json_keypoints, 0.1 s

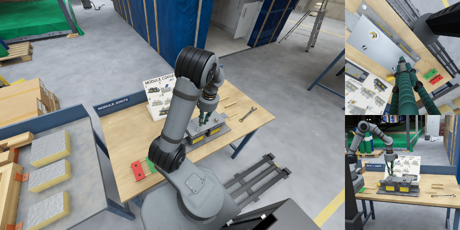R 364 -249 1005, 0 0 -100, -100 6 0, 17. Base. Camera 9 133 1637, 58 -31 -76, -47 -88 0
{"arm": {"points": [363.8, -248.6, 1124.9, 382.6, -250.3, 1004.9, 345.2, -247.9, 1004.9]}, "base": [0.0, 0.0, 0.000]}

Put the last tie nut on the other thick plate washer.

{"arm": {"points": [369.3, -234.7, 1113.3, 384.5, -234.9, 993.3, 354.7, -234.6, 993.2]}, "base": [0.0, -0.2, 0.000]}
